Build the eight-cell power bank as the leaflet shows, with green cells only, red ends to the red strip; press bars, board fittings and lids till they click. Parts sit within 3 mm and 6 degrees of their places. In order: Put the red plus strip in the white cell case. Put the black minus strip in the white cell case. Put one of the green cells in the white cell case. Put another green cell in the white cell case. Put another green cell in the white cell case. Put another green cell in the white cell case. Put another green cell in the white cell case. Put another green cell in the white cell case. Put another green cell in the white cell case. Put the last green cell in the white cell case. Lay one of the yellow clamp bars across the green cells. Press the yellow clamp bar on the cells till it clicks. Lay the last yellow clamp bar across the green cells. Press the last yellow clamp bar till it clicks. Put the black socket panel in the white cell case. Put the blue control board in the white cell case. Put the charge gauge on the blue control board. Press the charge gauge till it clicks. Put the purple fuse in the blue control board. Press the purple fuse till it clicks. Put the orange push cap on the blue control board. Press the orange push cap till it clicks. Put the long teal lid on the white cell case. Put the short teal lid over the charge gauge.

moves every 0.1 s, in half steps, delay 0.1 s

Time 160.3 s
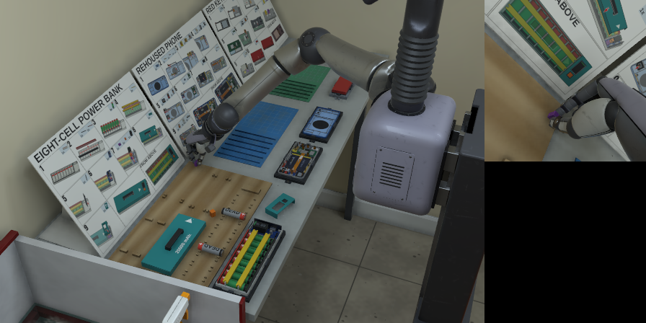C537 R465759592500600500413500549000t512532605i513547606m505536559r492534552e544669586

R544452439500498500500e538464524
R562468413500496500500
R575484393m500500498r500501498
R581494386499494498500
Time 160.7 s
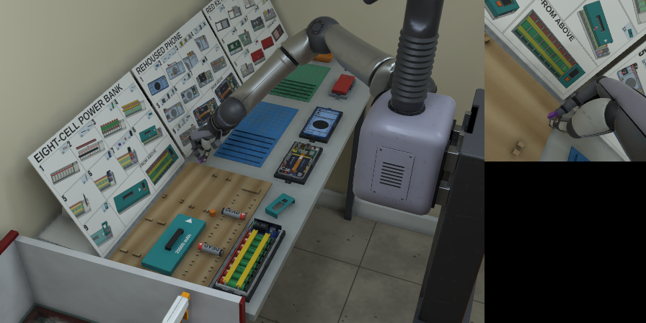C537 R471752584500600500412500548000t512532605i513547606m505536557r492534550e549663589

R582498383
R583500381500494500500m500501498r500501499e509502506
R583500381e502510503
R583500381500496500500
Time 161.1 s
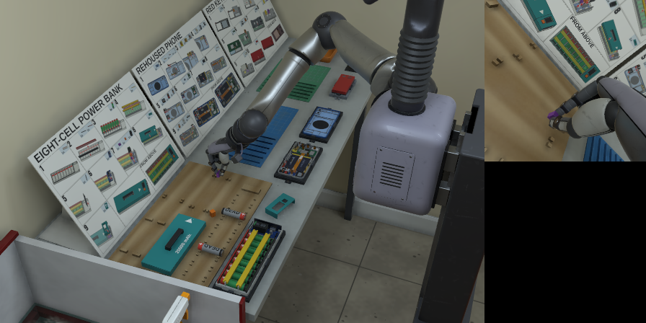C537 R484751566500600500411500546000t512532605i513547606m505537555r492535549e553661591

R584500383499496498500
R584502383499494498500
R584502383
R584502383500494500500e447530463
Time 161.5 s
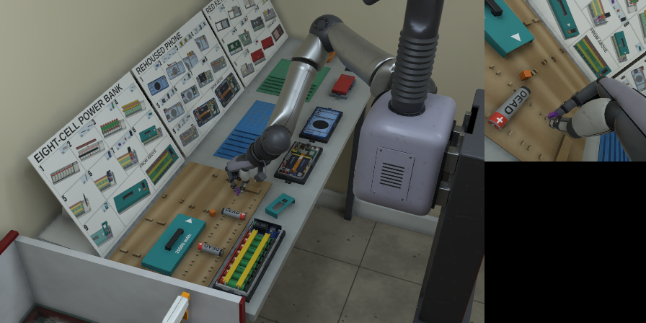C537 R497751548500600500410500544000t512532605i513547606m505538554r492536548e550663590

R583502384e441538459
R578504388500496500500
R569508402500496500500
R557512419
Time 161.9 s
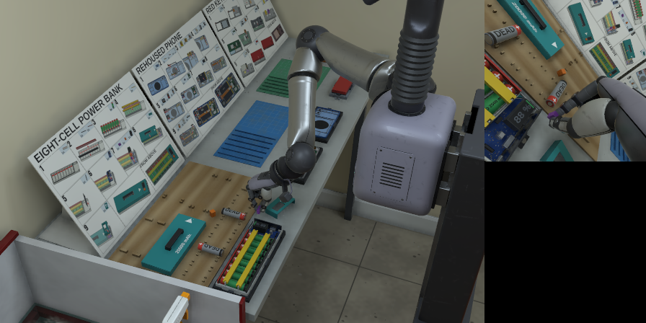C537 R510751530500600500409500542000t512532605i513547606m505538554r492536548e541668584

R541518441
R528522461
R516520478
hold
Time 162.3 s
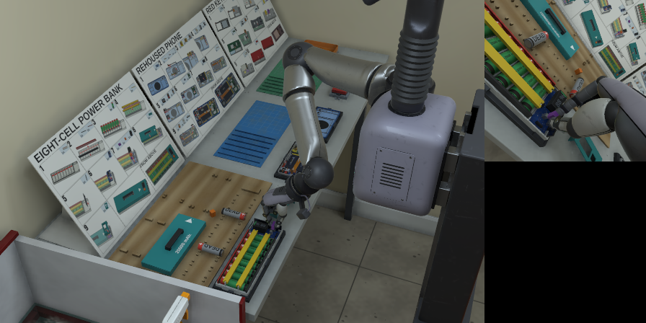C537 R518753519500600500409500540000t512532605i513547606m505538554r492536548e534674576

hold
hold
hold
Rt502509497
hold
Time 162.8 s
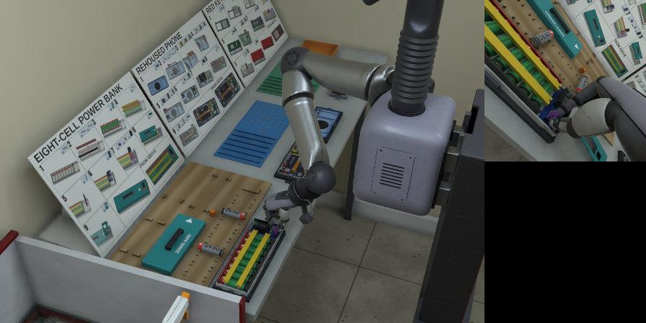C537 R518755518500600500409500540000t512532605i513547606m505538554r492536548e533676575

R500502500
R498502501
hold
hold
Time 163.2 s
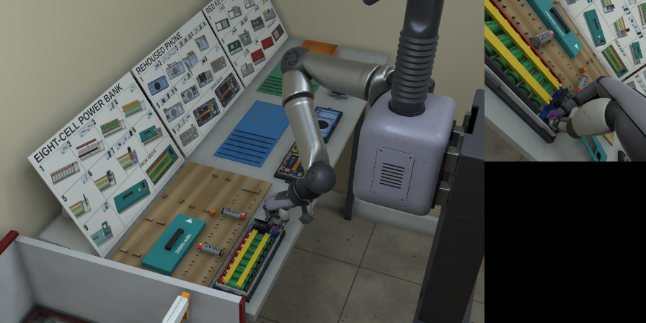C537 R518755518500600500409500540000t513532605i513547606m505538554r492536548e533676575

hold
R502502499501502502500
R503502498502504506500
R503502498504506509500
R503504498506508508500
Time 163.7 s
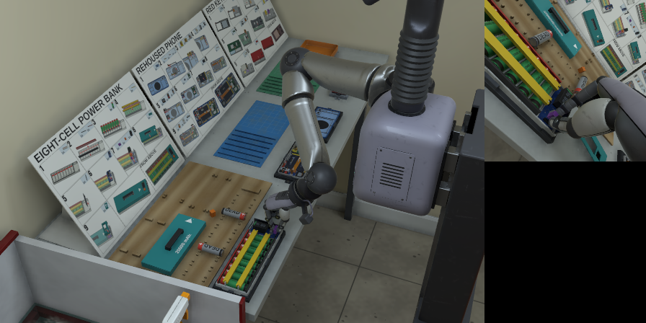C537 R518755518499600501409498542000t513532605i513547606m505538554r492536548e533676574

R503508498505506506500
R502512499
R502514499
R500516500t501507498i501493498
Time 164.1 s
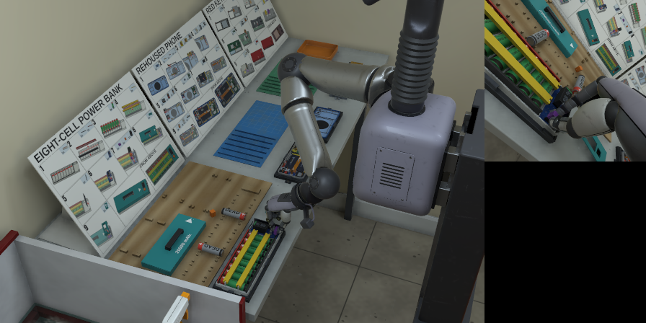C537 R519756518495600503410494544000t513532605i513547606m505538554r492536548e531679572

Rt500502499i500498499
Rt500499500i500501500
Rt500498500i500502500
Rt500497500i499504500
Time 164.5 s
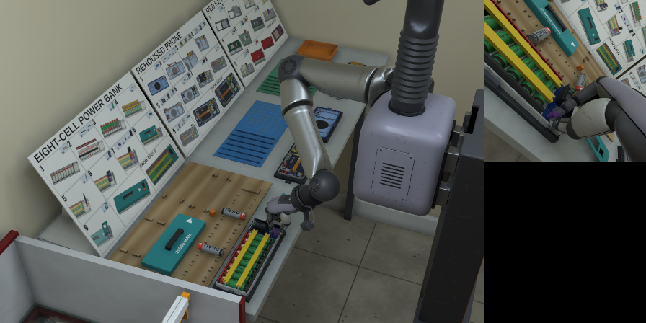C537 R519757518495600504411494544000t513531605i513547606m505538554r492536548e531680572

Rt500496500i499505500
Rt500495500i499507500m500500503r500499503
Rt500497500i499508500m500499506r500499504
R500504500m500500504r500499505
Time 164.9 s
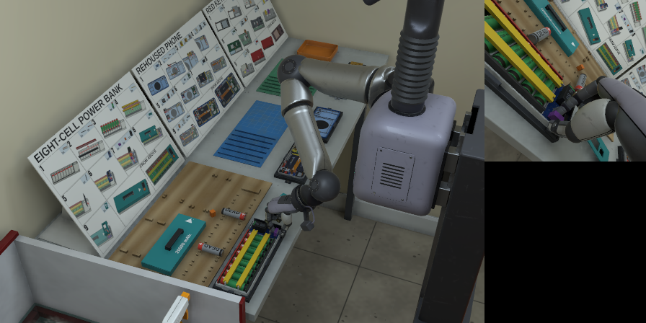C537 R519757518495600503411494544004t512526605i513549605m505537555r492535550e531680572

Ri499507501m500501503r500499504
R500502500i499507501m500500502r500499503
R498492501i499507501m500500502
R500484500i499507502r500500501
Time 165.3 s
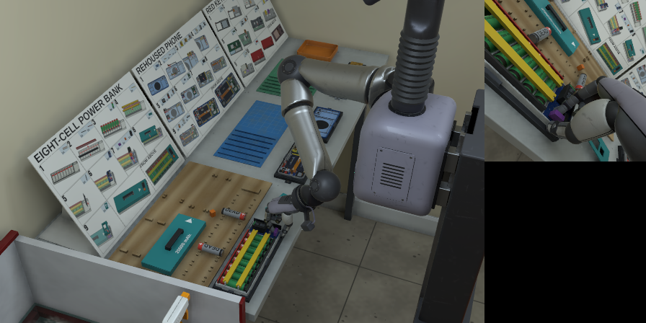C537 R519757518495600503410494544006t512526605i513551604m506537560r492534555e531680572

R504480499498498497500m500500502
R512484496495494494500i499501501e511486517
R516492495494492492500i500496500e512492516
R516502495494492492500m500499501
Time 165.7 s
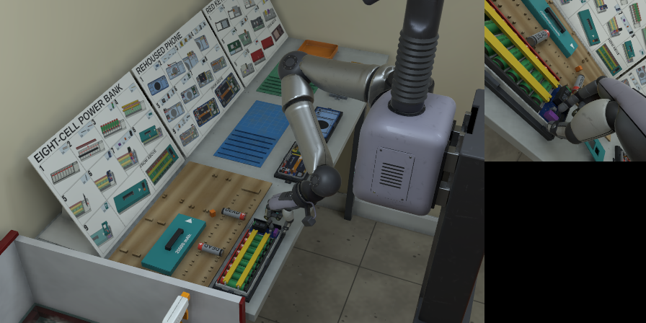C537 R520754518497600502410496543009t512526605i512557606m506537562r492534555e532678573

R512512496
R506516498i500498499
R503520498
R502522499
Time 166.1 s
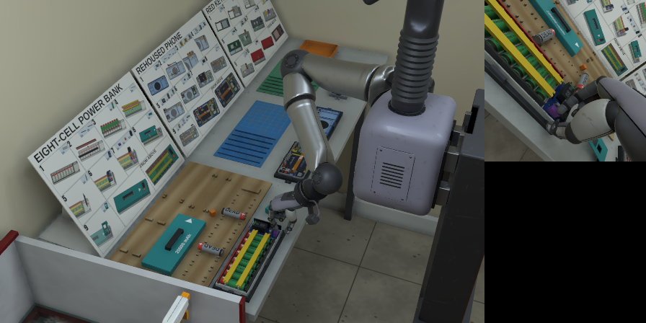C537 R522755517499600500408499540007t512526605i513554606m506536563r492534555e533678574

Ri500499500
hold
R504510499
R504502499i500499500
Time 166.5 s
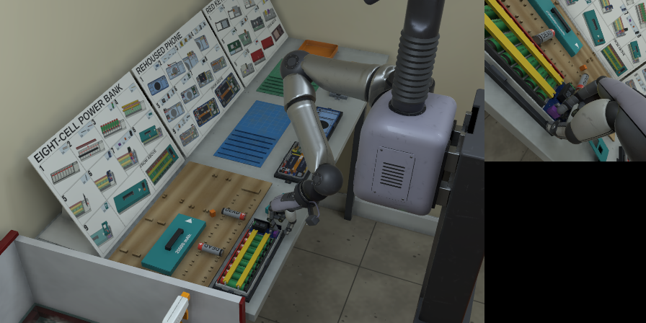C537 R521755517498600500409498540007t512525605i513553605m506536563r492534555e533678574

R504496499
R504488499
R502488499
hold
